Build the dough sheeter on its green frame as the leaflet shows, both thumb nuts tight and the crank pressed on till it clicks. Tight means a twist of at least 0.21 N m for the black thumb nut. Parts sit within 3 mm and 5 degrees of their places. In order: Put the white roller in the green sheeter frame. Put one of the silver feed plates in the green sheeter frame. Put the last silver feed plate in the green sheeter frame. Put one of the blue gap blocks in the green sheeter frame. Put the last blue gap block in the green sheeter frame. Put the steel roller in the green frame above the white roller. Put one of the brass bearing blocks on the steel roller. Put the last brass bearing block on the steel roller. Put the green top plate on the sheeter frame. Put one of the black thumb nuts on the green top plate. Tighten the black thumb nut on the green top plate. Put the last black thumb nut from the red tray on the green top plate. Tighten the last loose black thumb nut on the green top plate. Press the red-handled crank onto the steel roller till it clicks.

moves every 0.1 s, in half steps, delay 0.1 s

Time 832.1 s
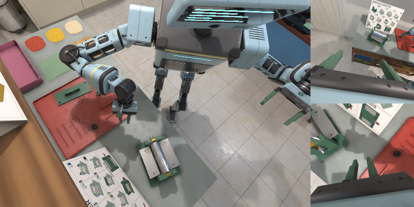C566 R476705312491591461400491500028e419662375 L642652309443562447432499573110e696678380

R405512549503530504500
R405512551502530502500
R407514555502530502500
R408514559502530502500
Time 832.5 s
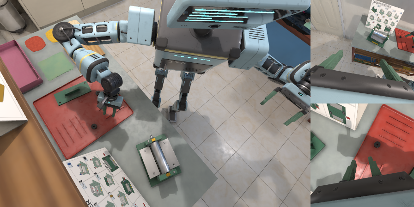C566 R455707323481591464403489522036e413650395 L642652309443562447431499573110e696678380

R408514561502532502500
R411512563502532502500
R413512564500532500500e518438564
R413512564498532500500
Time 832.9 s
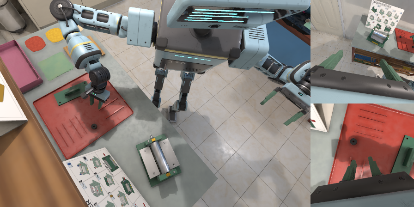C566 R432711338472592471412488547036e414630415 L642652309443562447431499573110e696678380

R413514562498534498500
R413514562497532496500
R412512560495532497500
R410512559493532497500
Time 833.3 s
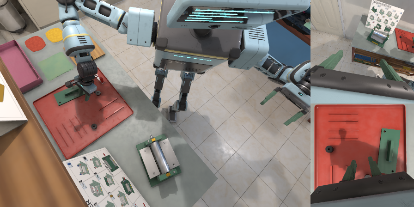C566 R415713350468591476424491565036e418621424 L642652309443562447431499573110e696678380

R412514556493532495500
R411514554493532495500
R424514546493528495500
R446516533495518497500
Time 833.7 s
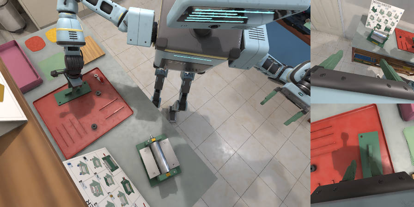C566 R396716362466591478442497581036e422615430 L642652309443562447431499573110e696678380

R471512519498510498500
R489506508
hold
hold
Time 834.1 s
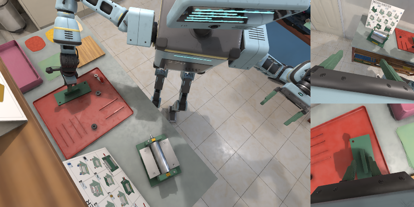C566 R391718365466591479447500585036e422615431 L642652309443562447431499573110e696678380

R502520502
R502540502
R500546502
R500544502
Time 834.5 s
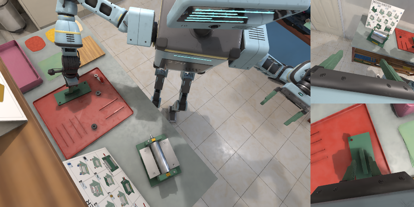C566 R391724365466592479447500585036e421617430 L642652309443562447431499573110e696678380

R502540500498500500500
R500534500
R500520500
hold
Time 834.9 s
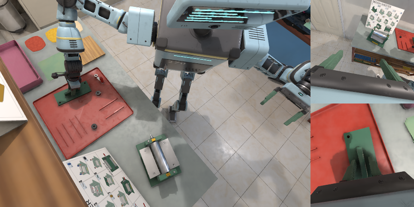C566 R391732366465591478447500585036e418623427 L642652309443562447431499573110e696678380

hold
R500500500500500500464
R500500500
hold
hold
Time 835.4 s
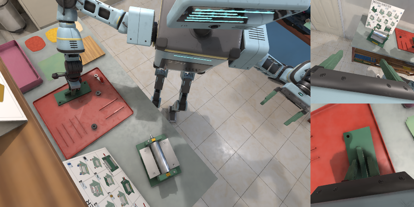C566 R391732366465591478447500585022e418623427 L642652309443562447431499573110e696678380

hold
hold
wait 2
R504476497
R511452492500498500500
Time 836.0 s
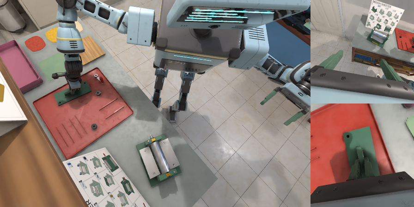C566 R391732366466591479447500585014e418623427 L642652309443562447431499573110e696678380

R537444476502492502500
R564448457502486502500e506494509
R580450445502482502500
R584452442502482502500
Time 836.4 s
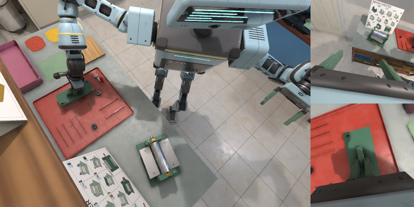C566 R401720359467592477441498581014e420620429 L642652309443562447431499573110e696678380

R586456444502480502500
R588456442500480502500
R588458440500480502500
R590462439500478500500
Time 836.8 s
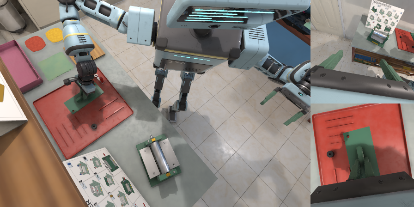C566 R422710345469591474429496570014e417624423 L642652309443562447431499573110e696678380

R592464439498476498500
R592466439498476498500
R591468437497476496500
R591470437497476496500
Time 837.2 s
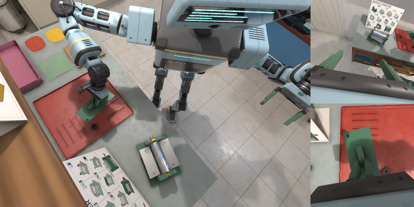C566 R440704333474592469419497558014e414632414 L642652309443562447431499573110e696678380

R591472437495474497500
R594474439495474497500
R594476439497474496500e514570395
R593476437497472496500e523560391
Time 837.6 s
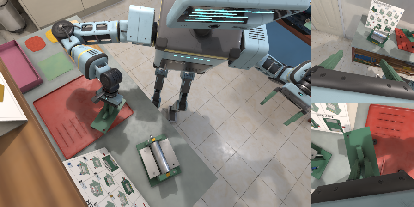C566 R463698318485592463408500539014e414652389 L642652309443563447431499573110e696678380

R593478437496472499500e532550392
R596480440496472499500e542544392
R598480440498472498500e548536395
R596482440498470498500e555528402
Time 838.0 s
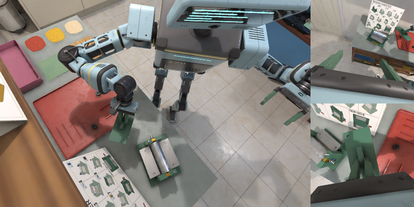C566 R481694307493591459402502521014e420660371 L642652309443563447431499573110e696678380

R596484438498470500500e560520407
R596486440498470500500e565514413
R596490440498470500500e566510421
R596494440500468500500e568506429
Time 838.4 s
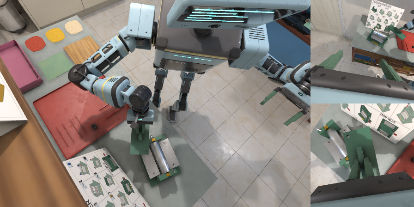C566 R502691293502591459400501498014e434664351 L642652309443563447431499573110e696678380

R598496440500468500500e570502432
R598498440500468500500e575498438
R594500443500468502500e574496446
R589500446498470500500e570492455
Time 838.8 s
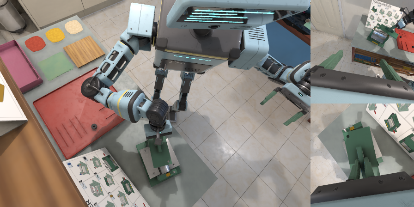C566 R524691280511592461403501474014e450665335 L642652309443563447431499573110e696678380

R565514461498478500500
R535522478500488500500
R513514492500494498500
R502504498
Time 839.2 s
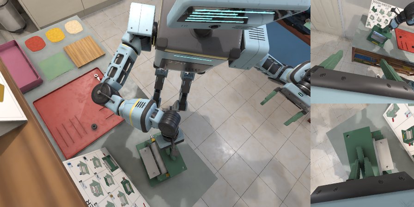C566 R536695273516592463408500460014e462665329 L642652309443563447431499573110e696678380

hold
hold
R483496495
R468496487
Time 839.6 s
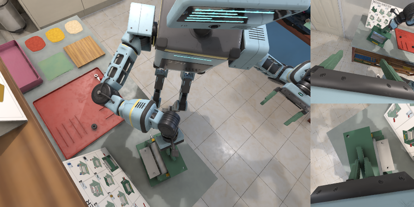C566 R536695273517591463408500460014e462666329 L642652309443562447431499573110e696678380

R459498482
R459500484
R470502489500500502500
R483506493
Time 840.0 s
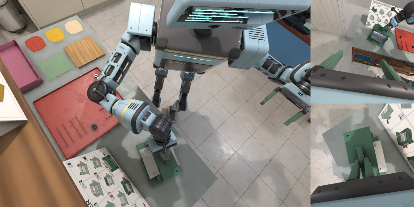C566 R527695269516592463408500460014e457665331 L642652309443562447431499573110e696678380

R491508497
R496508501
R500508502
R500512502
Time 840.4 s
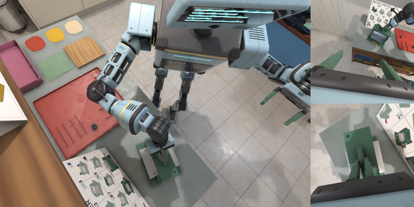C566 R526697268516592463408500460014e456666332 L642652309443562447431499573110e696678380

R500514500
R500514500
R500514500
R500514502
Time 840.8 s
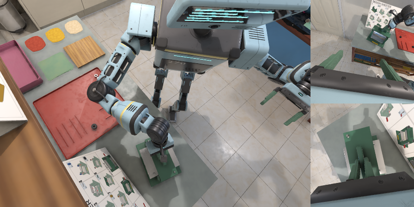C566 R526701268516592463408500460014e456667332 L642652309443562447431499573110e696678380

R500508502
hold
hold
R500500500500500500514
hold
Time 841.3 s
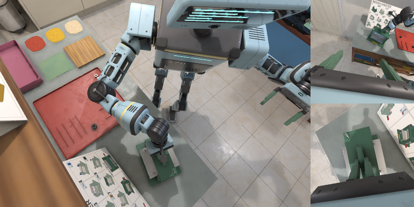C566 R526703268516592463408500460014e456669333 L642652309443562447431499573110e696678380

hold
hold
R498488500
R498464500
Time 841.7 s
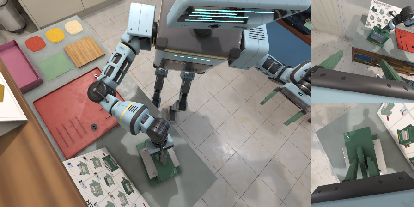C566 R526703268516592463408500460028e456668333 L642652309443562447431499573110e696678380

R481446507495490509500
R452442520491474522500
R428446530489460530500
R416450533488454536500
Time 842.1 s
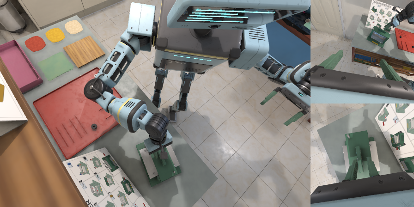C566 R521693270512591461413491452028e452663333 L642652309443562447431499573110e696678380

R411460536488448538500
R407474539492444540500
R403488542498442541500
R403500542503440542500
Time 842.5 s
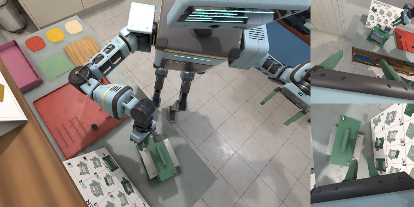C566 R499684279502590456449463423028e434653346 L642652309443562447432499573110e696678380

R404510544505438542520
R406518543506440540500
R405524541507440541500
R407530541509438541500
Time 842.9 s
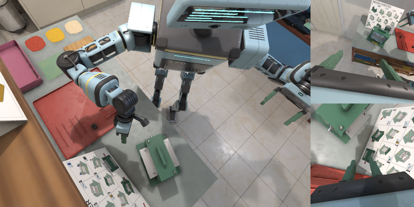C566 R480686287495590457494457410044e425650358 L642652309443562447432499573110e696678380

R410536543512440539500
R411542540514442536500
R415548540515442532500
R419556539520442523500
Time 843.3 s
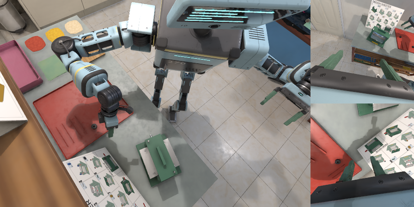C566 R460693296487591460545469416048e417649375 L642652309443562447431499573110e696678380

R425562538528444514500
R433572539535448505500
R439576540540450496500
R441576540541452493500
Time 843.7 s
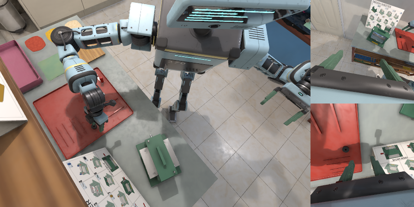C566 R444707305491596473578490438048e414648387 L642652309443562447431499573110e696678380

R450568532535460492500
R467554521525472494500e503508483
R482534513516484498500e503504483
hold
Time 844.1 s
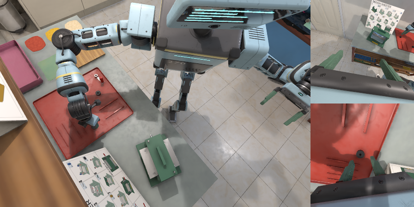C566 R433723312501600499593499464048e414650384 L642652309443562447431499573110e696678380

hold
hold
R500500500
R500508500
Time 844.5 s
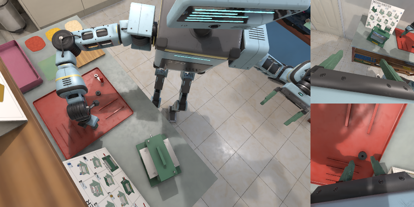C566 R432723312501600500594499465048e414650384 L642652309443562447431499573110e696678380

R500524502498500502500
R502534502
R502538500
R500536500
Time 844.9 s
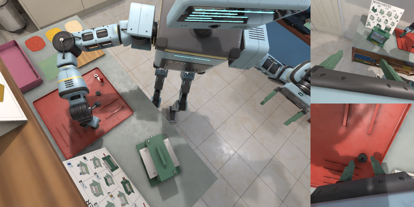C566 R433729312500600500594500465048e415651384 L642652309443562447431499573110e696678380

R500532500500498500500
R500522500
R500510500
hold
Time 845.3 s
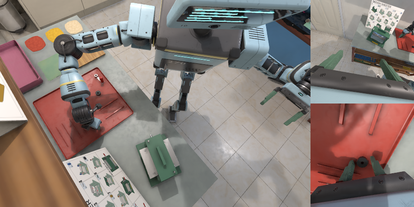C566 R433735312499600500594500466048e415654382 L642652309443562447431499573110e696678380

hold
R500500500500500500460
R500500500500500500460
R500500500500500500460
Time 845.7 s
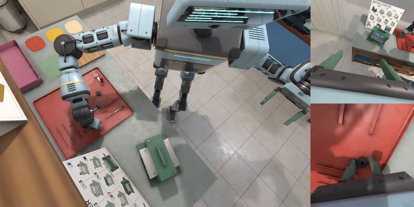C566 R433735312499600500594500466033e415654382 L642652309443562447431499573110e696678380

hold
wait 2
R502476500
R507454495496500503500
R527444478483496509500
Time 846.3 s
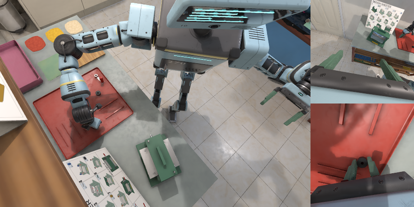C566 R433731312499600499594500466031e415652383 L642652309443562447431499573110e696678380

R550444460472492513500
R563444450466490515500
R571442446462488518500
R576444445466486515500
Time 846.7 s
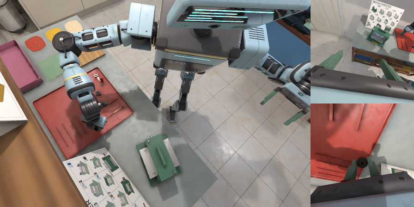C566 R442721305491598481595503470031e415651383 L642652309443562447431499573110e696678380

R578448445471486511500e511500456
R579454447481486505500
R583456448488486500500
R585460450493486497500
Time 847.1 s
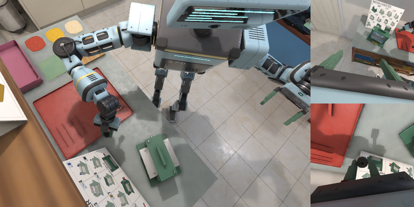C566 R461708292487590459598506480031e419652370 L642652309443562447431499573110e696678380

R587464450497486496500
R587466448497484496500
R587468448497484496500
R587470450497486496500
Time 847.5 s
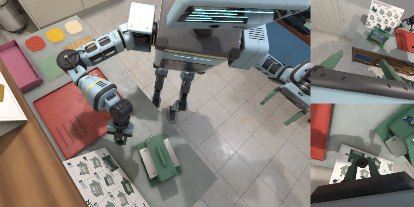C566 R478701282493589456599503490031e425653358 L642652309443563447431499573110e696678380

R589470449497486496500e552490431
R591474449497484496500
R589474448497484496500
R589478449500486498500
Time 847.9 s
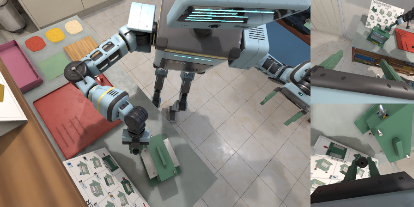C566 R498695271500589454600501501031e437652343 L642652309443562447431499573110e696678380

R591480449502486498500
R592486451508484501500
R586490454519486503500
R577498460527488506500
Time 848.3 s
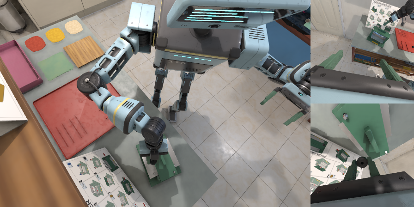C566 R520690259506591459599500514031e459649327 L642652309443563447431499573110e696678380

R568504467532488507500
R555506475532490509500
R544504481528494508500
R538502482523494506500
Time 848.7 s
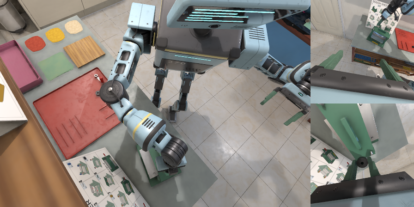C566 R534691253503598482598501522031e483645319 L642652309443563447431499573110e696678380

R534504483521494505500
R528512487519496505500
R519526493513498504500
R509522494507500503500
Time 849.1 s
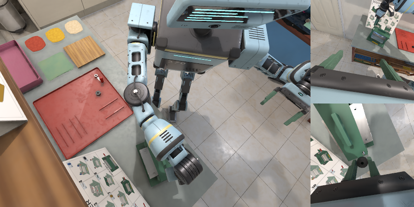C566 R540692250501600496597500526031e500643318 L642652309443563447431499573110e696678380

hold
R500500500500500500500
R498500500
hold
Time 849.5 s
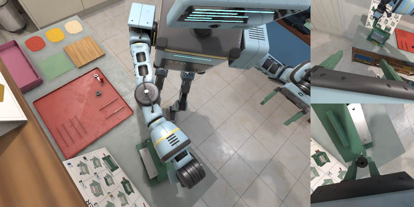C566 R542695249500600499597501526031e507644319 L642652309443562447431499573110e696678380

R498506502
R499512506
R497516509
R498516511
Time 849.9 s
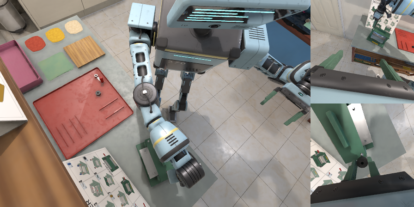C566 R541696250500600499597501526031e505645318 L642652309443562447431499573110e696678380

R497514507
R498512502
R500510500
R500510500
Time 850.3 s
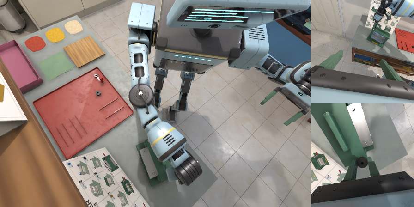C566 R541699251500600499597501526031e502647318 L642652309443562447431499573110e696678380

R500512500
R500514500
R500510500
R500504500
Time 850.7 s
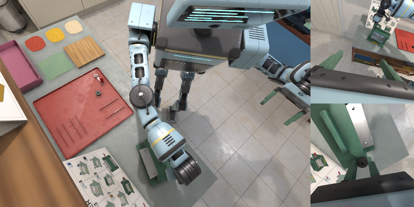C566 R541702251500600499597501526031e502648318 L642652309443562447431499573110e696678380

hold
hold
R500504500498546500500
R500504500498594500500
R500504500500612500500
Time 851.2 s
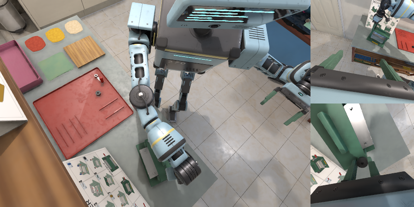C566 R541702251500600499599501513031e502648318 L642652309443562447431499573110e696678380

R500504498500612500500
R500504498500612500500
R498502498500614500500
R498502498498614500500
